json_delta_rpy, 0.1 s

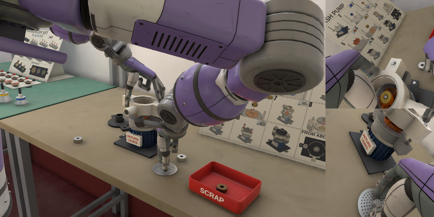R 389 -139 23, 0 0 -100, 77 64 -1, 25, tips 15 27 124, 23 67 125, 6 67 125, -10 40 66. L 470 0 144, -2 -4 -100, -76 65 -1, 84, tips 15 2 125, 23 -98 127, 5 -95 126, -10 -43 56. Base. Camera -167 -525 416, 77 55 -33, 59 -81 3

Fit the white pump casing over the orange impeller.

{"right": {"grip": 0.27}, "left": {"position": {"x": -1.1, "y": 0.3, "z": 0.1}, "grip": 0.71}}
